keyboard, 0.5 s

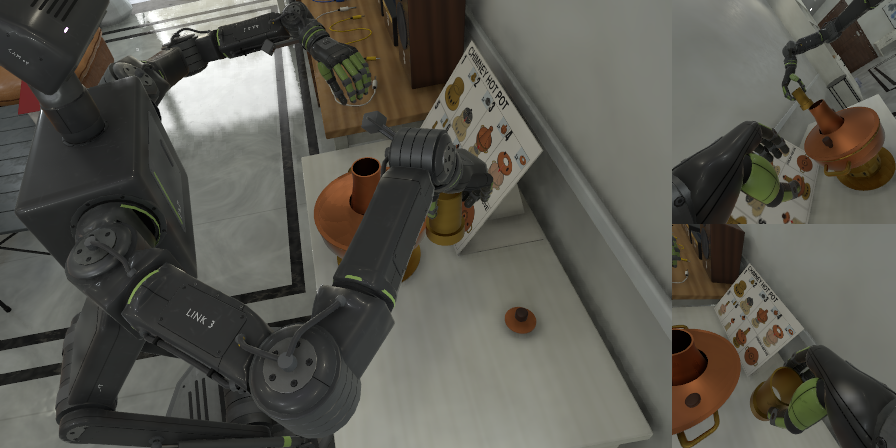R 89 596 575, -12 99 13, 75 0 66, 46, tips 15 16 124, 21 77 125, 4 76 125, -13 70 122, -28 88 110. L -68 630 951, 30 84 -44, -49 54 69, 42, tips 15 -18 125, 21 -75 125, 4 -75 125, -13 -76 122, -27 -78 109. Base. Camera 1623, -11 73 67, 99 15 0

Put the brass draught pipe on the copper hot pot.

R> a68 r46 w79 q17 x15 L> f1 w1 q1 x1
